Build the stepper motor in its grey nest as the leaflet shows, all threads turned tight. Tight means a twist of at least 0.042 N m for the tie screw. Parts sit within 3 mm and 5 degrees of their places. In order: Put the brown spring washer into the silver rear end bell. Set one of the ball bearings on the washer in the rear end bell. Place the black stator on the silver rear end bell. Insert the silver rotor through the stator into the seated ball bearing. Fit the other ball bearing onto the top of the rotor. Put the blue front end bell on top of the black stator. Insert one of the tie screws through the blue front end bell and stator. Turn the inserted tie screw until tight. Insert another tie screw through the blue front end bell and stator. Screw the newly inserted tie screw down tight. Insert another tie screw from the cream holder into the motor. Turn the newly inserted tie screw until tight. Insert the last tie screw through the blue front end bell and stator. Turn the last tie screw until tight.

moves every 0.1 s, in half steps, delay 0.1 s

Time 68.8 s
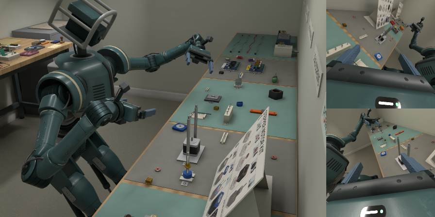C523 R480613530547526584585510449110e401652487 L543616649499537407409461486110e482631725

hold
R500496500 L500496500
R500484500e500484500 L500484500e500484500
R500468500e500466500 L500468500e500466500
R500454500e501454498 L500454500e500456500
R500448500e503452497 L500448500e503456497
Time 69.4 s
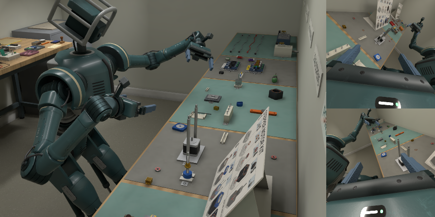C523 R480608530547526584585510449110e401648487 L542611649499537407409461486110e482628725

R500448500e503452497 L500450500e503456497
R500456500e500456500 L500456500e500456500
R500458500e499458502 L500458500e499456502
R500456500e500456500 L500456500e500456500
R500458500e500458500 L500458500e500458500
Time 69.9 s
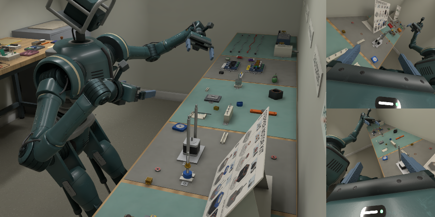C523 R480595530547526584585510449110e401636487 L542598649499537407409461486110e483616725

R500460500e500460500 L500460500e500458500
R500468500e497464503 L500466500e497460501
R500480500e496476505 L500480500e495470502
hold
hold
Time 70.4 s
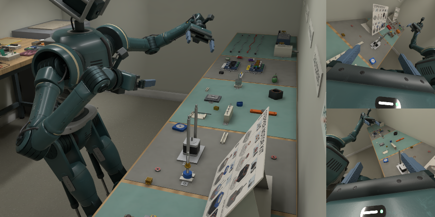C523 R480587530547526584585510449110e401626487 L542590649499537407409461486110e482606725

hold
hold
L501500498500500500460
L504506491503498499460
L510512478503496499460
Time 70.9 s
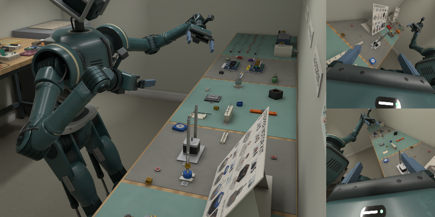C523 R480587530547526584585510449110e401626487 L543591649499537407409461486102e482606725

L517522461505496498460
R500500500 L523534447508494497460
L530546430511490496460
L533554419513488495500
L536556413515488496500
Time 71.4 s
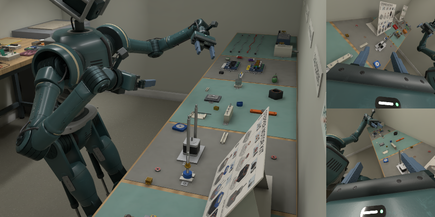C523 R480587530547526584585510449110e401626487 L548599636505544410409465478057e487609720

L536558411515486496500
L536560411513486495500
L535562410514486493500
L534564412516486494500
L534564412515486496500
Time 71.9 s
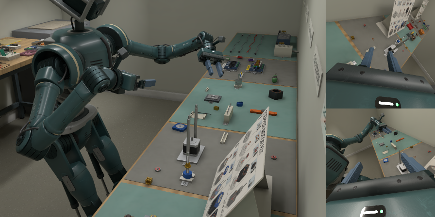C523 R480587530547526584585510449110e401626487 L558615612518555418411474463039e497614706

L533564414513486495500
L531568413513486495500
L529568414516486494500
L528570416516486494500
L526570415516486494500
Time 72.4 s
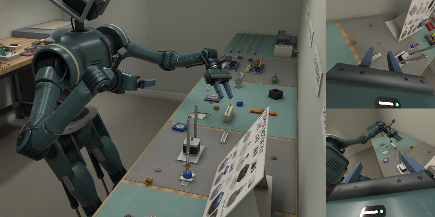C523 R480587530547526584585510449110e401626487 L566632589529564429415484450039e505618688

L525572417515486496500
L522572418515486496500
L521572422513486495500
L518570429513488495500
L515566441511490494500
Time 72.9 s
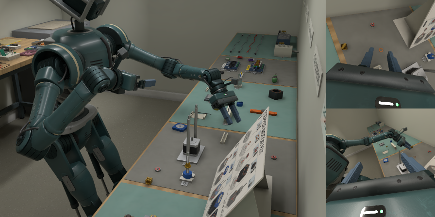C523 R480587530547526584585510449110e401626487 L572651568540571441420495440039e508620664

L509556458508492497500
L507546475507494499500
L506530487
L502518494500498500500
hold
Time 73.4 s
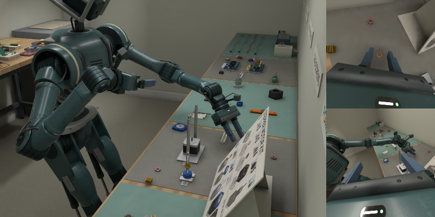C523 R480587530547526584585510449110e401626487 L574662559544573448423500436039e507621649

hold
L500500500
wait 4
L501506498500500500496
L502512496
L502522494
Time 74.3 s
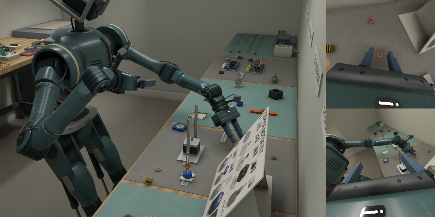C523 R480587530547526584585510449110e401626487 L574664559544573448424500435039e506622649

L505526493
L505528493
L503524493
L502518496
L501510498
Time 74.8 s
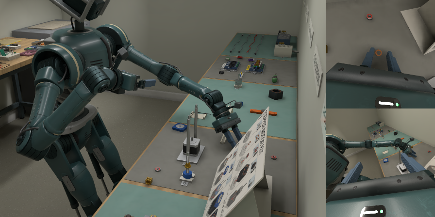C523 R480587530547526584585510449110e401626487 L575670557544573448424500435035e505623645

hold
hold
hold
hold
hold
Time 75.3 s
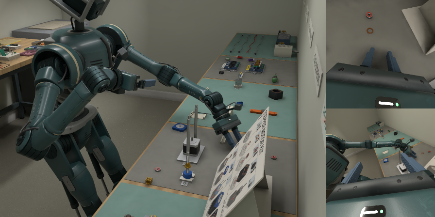C523 R480587530547526584585510449110e401626487 L575671557544573448424500435035e504623644

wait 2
L500494509502500501540
L501484518502502501540
L504470530500504500540
L506460542500504500532
L508450556500506500500
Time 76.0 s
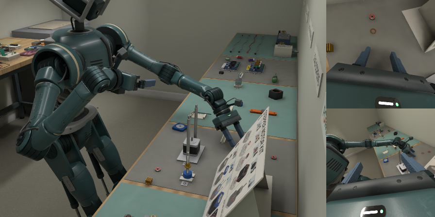C523 R480587530547526584585510449110e401626487 L575667562543573447423500437061e506623649

L509442565500508500500
L507438573500510500500
L507438575502510501500
L507440575502510501500
L506444572500510500500
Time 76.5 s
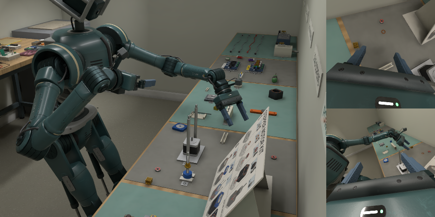C523 R480587530547526584585510449110e401626487 L577651580539574445418501443080e509619667

L504452565499508502500
L505460554499506502500
L503470538500506500500
L502482525
L502492512
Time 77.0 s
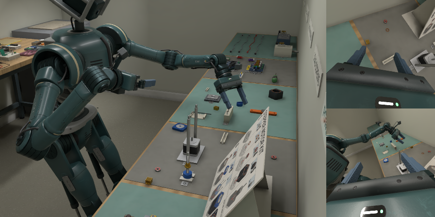C523 R480587530547526584585510449110e401626487 L578640594535574442415500448080e509614680

hold
hold
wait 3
B501502500
B501505500
B502508500
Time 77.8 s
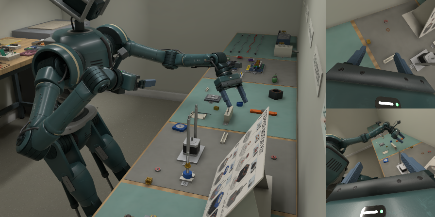C523 R480587530547526584585510449110e401626487 L578640595535574442414500448080e509614681

L499500502 B503511500
B504514500
B504516499
B504518499
B505521500
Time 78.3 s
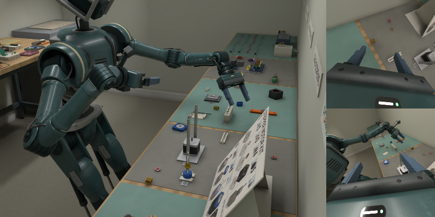C523 R484587536547526584585510449110e404626493 L582640601535574442414500448080e513614686

B506523500
B507525500
B507527499
B507530499
B508532499
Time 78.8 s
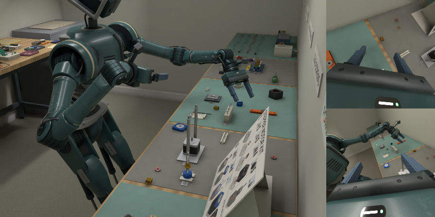C523 R491587548548526584585510449110e411626503 L589640612535574442414500448080e520614697

B509533500
B509534500
B509535499
B509537499
B510538499
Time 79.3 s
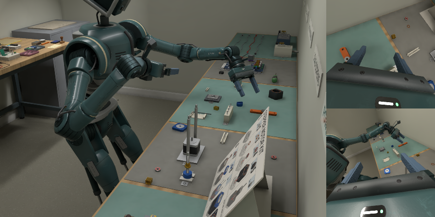C523 R501587563548526584585510449110e421626519 L599640627535574442414500449080e530614712

B510539499
B510540499
B510541499
B511541500
B511541500
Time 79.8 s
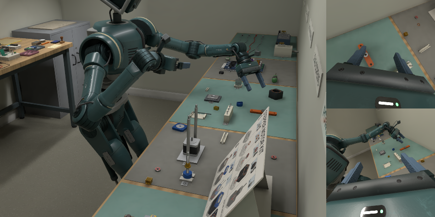C523 R513587581548526584585510448110e432626537 L611640645535574442414500449080e542614730

B511541499
B510541499
B510541499
B510541499
B510540499
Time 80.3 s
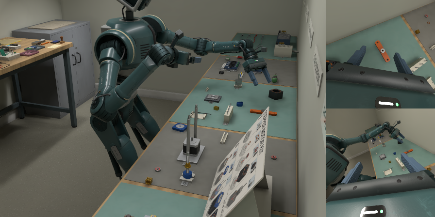C523 R525587600548526584585510448110e444626556 L623640664534574442414500449080e554614748

B510538499
B510537499
B509536500
B509535500
B509533499
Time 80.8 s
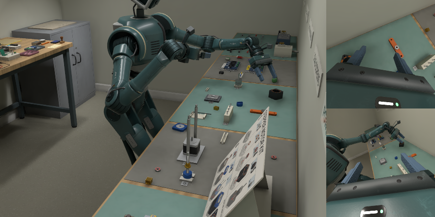C523 R536587617548526584585510448110e455626573 L635640680534574442414500449080e566614766

B508532499
B507530500
B507528500
B507525499
B506523499
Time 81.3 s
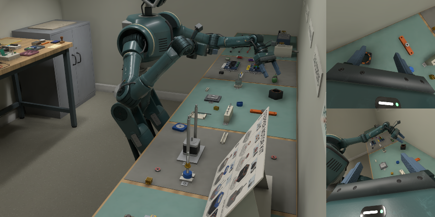C523 R545587631549526583585510448110e464626588 L644640694534574442414500449080e575614780

B505521500
B505519500
B504517500
B504514499
B503511500
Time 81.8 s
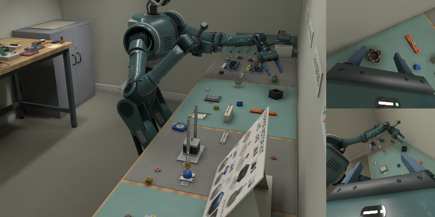C523 R551587639549526583585510448110e470626597 L650640703534574442414500450080e582614789

B502509500
B501506500
hold
hold
hold
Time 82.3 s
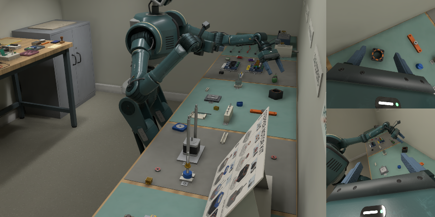C523 R552587642549526583584510447110e472626601 L652640705534574442414500450080e584614792

R509504495499504502460
R518510488498508504460
R532520477498516506460
R545528467499522508460
R559536456498528510460
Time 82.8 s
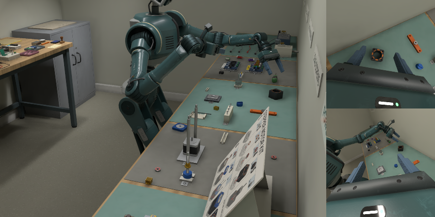C523 R557590639555528579580512441088e472626600 L651640705534574442414500450080e584614792

R566540448497532512460
R568546440496536514466
R565548437496536514500
R561548435496536514500
R560550432496538514500
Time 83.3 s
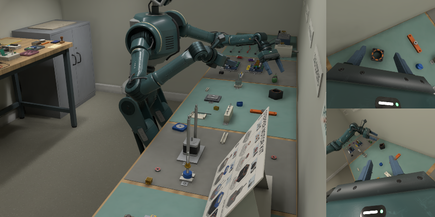C523 R574602624571537559557518420043e472623599 L651640705534574442414500450080e584614792

R554552430494538513500e512496498
R550552430494538513500e513500499
R546552430496538514500
R541554426496538514500
R536554426496536514500
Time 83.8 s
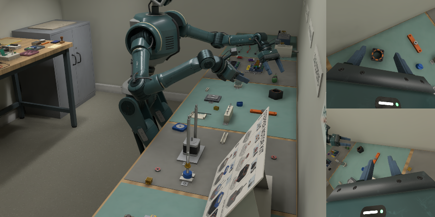C523 R588615606582549531525519405040e476622598 L651640705534574442414500450080e584614792

R532556427496536514500
R527556427496538514500
R523556427494538513500
R518556429496538514500
R513556429496536514500
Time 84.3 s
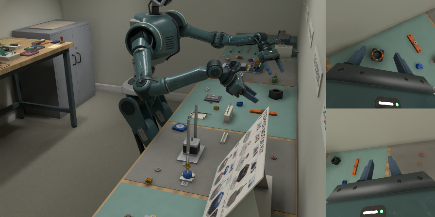C523 R596630586581559502490516402040e481622598 L651640705534574442414500450080e584614792

R511556430496536514500
R505558433496536514500
R500558435496538514500
R497556436496538514500
R494554439494536513500
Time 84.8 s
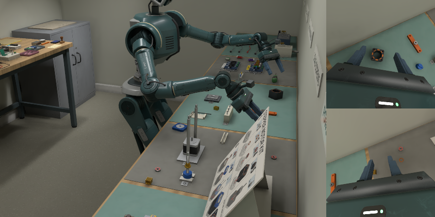C523 R598645568569568475457510410040e488624601 L651640705534574442414500450080e584614792

R490556443494534513500
R488554451496532514500
R490550463497526512500
R492542473497518507500
R495536482498512504500
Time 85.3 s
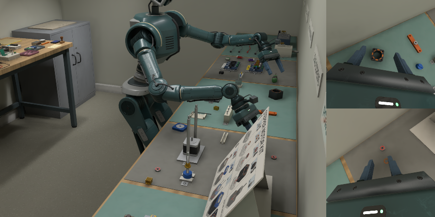C523 R596659555552573455434501425040e496626604 L651640705534574442414500450080e584614792

R498524490499508502500e510512511
R499514497
R498508499
hold
R500500500
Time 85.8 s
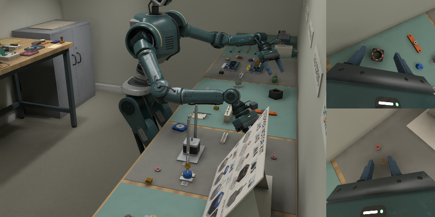C523 R595663553549573452430500428040e498628606 L651640705534574442414500450080e584614792

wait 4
R502506496500500500496
R505514493
R507522490
R507526488
R504522491502500501500
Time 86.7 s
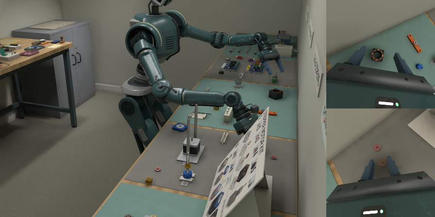C523 R596666552549573452430500428036e500629607 L651640705534574442414500450080e584614792

R504514495
hold
hold
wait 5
R498502499
R499504497
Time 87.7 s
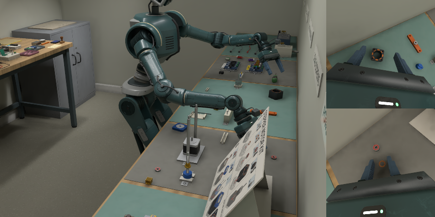C523 R597669551548574453430500428036e502629608 L651640705534574442414500450080e584614792

R499506497
R500508500498500499500
R498508499
R498506499
hold
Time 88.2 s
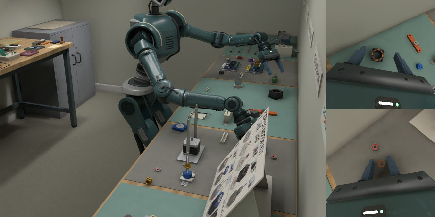C523 R597670550549573452430500428036e501629608 L651640705534574442414500450080e584614792

hold
R500500500500500500474
hold
hold
hold
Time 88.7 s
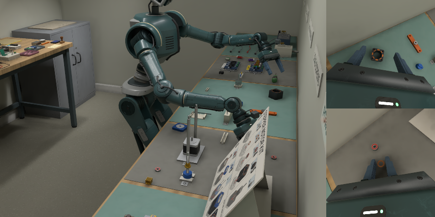C523 R596671550549573452430500428022e501629608 L651640705534574442414500450080e584614792

hold
hold
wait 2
R500502500500500500526
hold
hold
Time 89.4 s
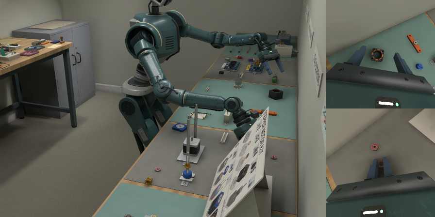C523 R596671550549573452430500428020e501629608 L651640705534574442414500450080e584614792

hold
hold
hold
R501498498
R502494501
R499486502
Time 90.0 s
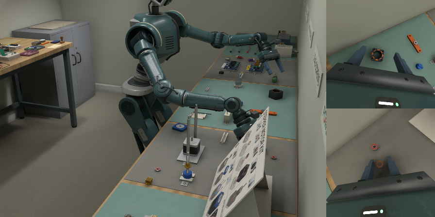C523 R596671550549573452430500428036e501629608 L651640705534574442414500450080e584614792

R497478501
R495472502
R494466504
R493468506
R494476504
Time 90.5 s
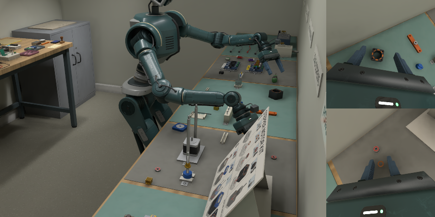C523 R595664551549573452430500428036e499628606 L651640705534574442414500450080e584614792

R495488502
R497496501
hold
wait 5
R502504501
R506510501
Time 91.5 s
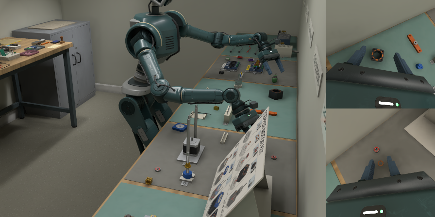C523 R594662551549573452430500428036e498627605 L651640705534574442414500450080e584614792

R509520500502500501500
R510526498
R510526498
R507522499
R506516501
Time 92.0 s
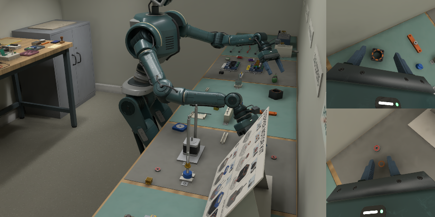C523 R597667551548574453430500428036e501628607 L651640705534574442414500450080e584614792

R503510499
hold
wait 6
R500502500
R498504499
R498508499
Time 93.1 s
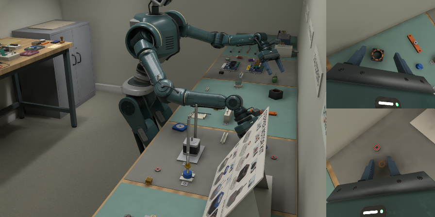C523 R597669551548574453430500428036e502628608 L651640705534574442414500450080e584614792

R498508499
R500508500
hold
R500502500
hold
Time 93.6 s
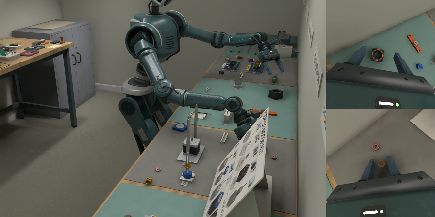C523 R597671551548574453430500428036e502629608 L651640705534574442414500450080e584614792

R500500500500500500474
hold
hold
hold
hold
